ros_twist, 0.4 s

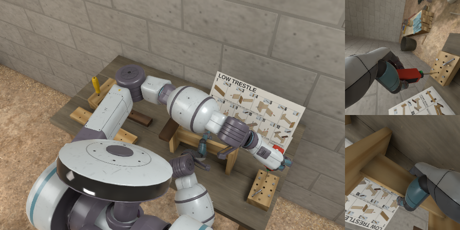R 676 19 98, 98 8 16, 16 2 -99, 25, tips 22 28 150, 31 81 151, 7 66 151. L 609 -284 252, 66 -16 -74, 26 97 2, 35, tips 22 -29 153, 29 -85 154, 5 -84 154. Base. Camera -73 -300 1222, 53 36 -77, 51 -86 -4

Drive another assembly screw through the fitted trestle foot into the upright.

right_twist: {linear: {x: 0.000, y: 0.000, z: 0.000}, angular: {x: 0.00, y: 0.00, z: 0.00}}
right_gripper: {position: 0.010}
right_thumb: {thumb_x: 0.000, thumb_y: 0.000, thumb_z: 0.000}
right_index: {index_x: 0.000, index_y: 0.000, index_z: 0.000}
right_middle: {middle_x: 0.000, middle_y: 0.000, middle_z: 0.000}
left_twist: {linear: {x: 0.021, y: 0.048, z: -0.030}, angular: {x: 0.00, y: 0.00, z: 0.00}}
left_gripper: {position: 0.020}
left_thumb: {thumb_x: 0.000, thumb_y: 0.000, thumb_z: 0.000}
left_index: {index_x: 0.000, index_y: 0.000, index_z: 0.000}
left_middle: {middle_x: 0.000, middle_y: 0.000, middle_z: 0.000}
cmd_vel: {linear: {x: 0.000, y: 0.000}, angular: {z: 0.000}}
